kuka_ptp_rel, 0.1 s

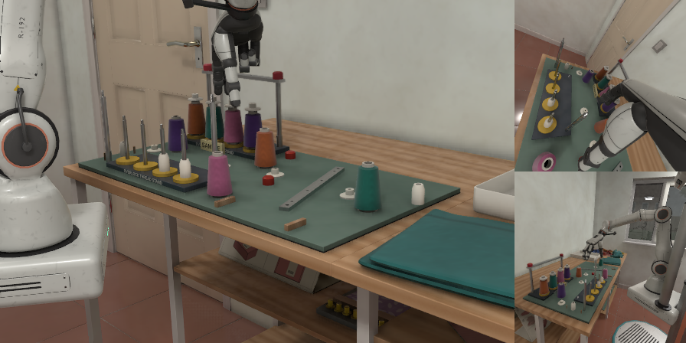R joints -23 3 105 19 74 -105, 459 317 213, 0 0 -100, -4 100 0, 136, tips 22 -15 175, 34 146 178, 9 148 179, -14 58 93, -30 56 85. Torso joints 424. Base. Camera 281 -1173 466, 15 95 -28, 99 -17 -3

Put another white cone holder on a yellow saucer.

PTP_REL {A1 0.46, A2 0.34, A3 -0.26, A4 -0.04, A5 0.27, A6 -0.53}
GRIP(133.3)
SET_thumb({thumb_x 0.1, thumb_y 5.6, thumb_z 0.6})
SET_index({index_x -0.2, index_y -4.2, index_z 0.4})
SET_middle({middle_x 0.0, middle_y -3.8, middle_z -0.5})
